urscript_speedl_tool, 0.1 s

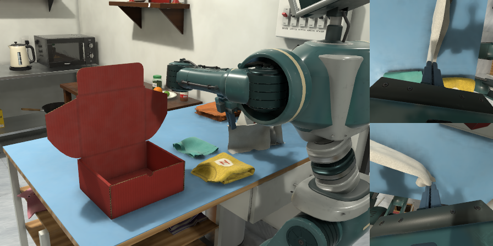R 415 460 1375, 8 99 -11, 42 6 90, 2. L 204 460 1279, 26 96 7, 46 -6 -88, 2. Base. Camera 570, 1 33 94, 100 -3 0

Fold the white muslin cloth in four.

speedl(in_tool([0.053, 0.042, 0.064, 0.01, -0.05, 0.00]), a=5) # right
rq_move(254) # right
speedl(in_tool([-0.015, -0.069, 0.066, -0.06, 0.01, -0.01]), a=5) # left
rq_move(255) # left
set_base([0.000, 0.000, 0.00])
